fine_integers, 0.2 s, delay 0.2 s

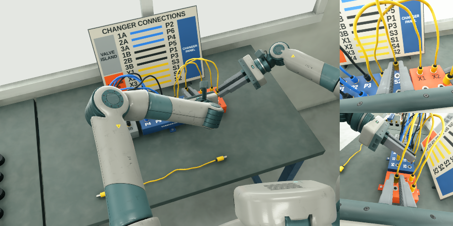R 693 -146 96, -6 87 -49, 100 7 -1, 13. L 731 -24 97, 87 6 -49, 6 -100 0, 13. Base. Camera -70 203 1053, 59 -11 -80, -24 -97 -4
69287,-14581,9634,-15099,-16120,-8827,1337,73083,-2415,9745,-26780,-841,-15747,1335,0,0,0

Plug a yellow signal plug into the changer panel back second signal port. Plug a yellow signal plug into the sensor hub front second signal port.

69500,-14675,7454,-15039,-15986,-8830,32,72941,-2097,7471,-26780,-838,-15738,40,1,1,1
